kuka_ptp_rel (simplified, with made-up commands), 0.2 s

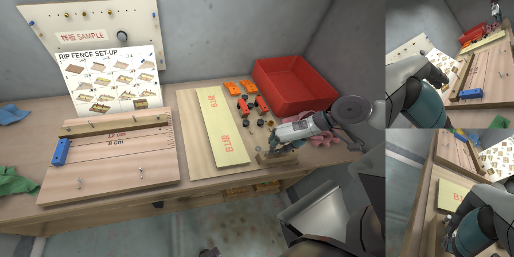R joints 101 120 -117 131 105 -41 -59, 273 -468 87, 0 0 -100, 61 80 0, 0, tips 21 43 153, 24 71 155, 9 54 84. L joints 44 54 0 78 108 -98 -70, 635 512 241, 9 -33 -94, -22 91 -35, 119, tips 21 14 152, 30 -130 154, 6 -130 154. Torso joints 529. Base. Head -27 54. Camera 142 -34 656, 53 -27 -81, -46 -89 0

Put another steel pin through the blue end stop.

R: PTP_REL {A1 -0.35, A2 0.92, A3 2.31, A4 0.94, A5 0.59, A6 -1.58, A7 0.72}
R: GRIP(0.6)
R: SET_middle({middle_x 0.0, middle_y 0.1, middle_z -3.3})
L: PTP_REL {A1 -0.06, A2 0.03, A3 0.06, A4 -0.01, A5 0.04, A6 -0.01, A7 -0.04}
